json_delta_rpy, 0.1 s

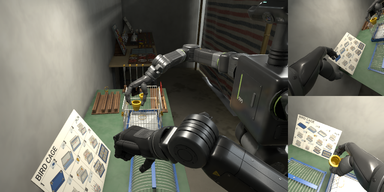R 497 -182 284, 12 37 -92, 99 -1 12, 40, tips 15 17 124, 23 72 125, 6 73 125, -10 43 56, -22 42 51. L 489 292 377, 26 -22 -94, -72 60 -35, 55, tips 15 -12 124, 24 -82 125, 6 -82 126, -10 -40 66, -21 -39 60. Base. Camera 454 698 752, 0 -90 -44, -100 1 -2

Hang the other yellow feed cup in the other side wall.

{"right": {"position": {"x": -6.1, "y": -20.9, "z": 2.5}, "grip": 0.26}}
